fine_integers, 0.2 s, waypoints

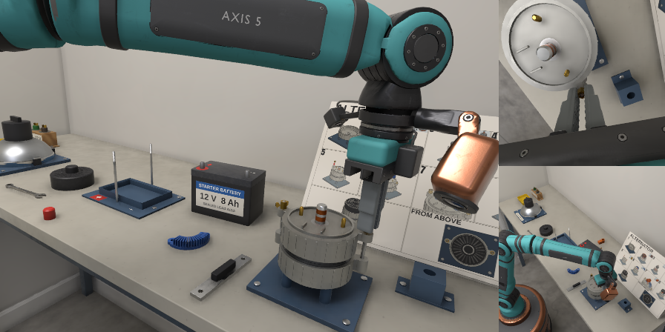R 621 -441 130, 0 0 -100, 100 1 0, 9. Base. Camera 214 -583 318, 71 65 -29, 69 -72 5
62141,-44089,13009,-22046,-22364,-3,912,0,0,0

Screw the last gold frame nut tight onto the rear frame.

62178,-44091,13017,-27611,-14935,-2,13,8,-44,-2
